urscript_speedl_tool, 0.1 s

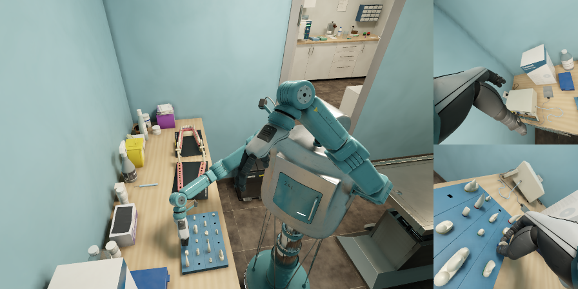R -159 1062 650, 0 100 0, 17 0 -99, 1, tips 15 34 124, 16 57 125, 7 44 68. L 94 415 446, -5 100 -5, 68 8 73, 96, tips 15 12 123, 21 -106 124, 4 -106 125. Base. Camera 1108, 0 58 81, 100 1 0

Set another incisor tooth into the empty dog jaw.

speedl(in_tool([0.004, -0.093, -0.154, 0.00, 0.00, 0.04]), a=5) # right
rq_move(255) # right
set_thumb([0.000, 0.000, 0.000]) # right
set_index([0.000, 0.000, 0.000]) # right
set_middle([0.000, 0.000, 0.000]) # right
speedl(in_tool([0.000, 0.000, 0.000, 0.00, 0.00, 0.00]), a=5) # left
rq_move(0) # left
set_thumb([0.000, 0.000, 0.000]) # left
set_index([0.000, 0.000, 0.000]) # left
set_middle([0.000, 0.000, 0.000]) # left
set_base([0.000, 0.000, 0.00])
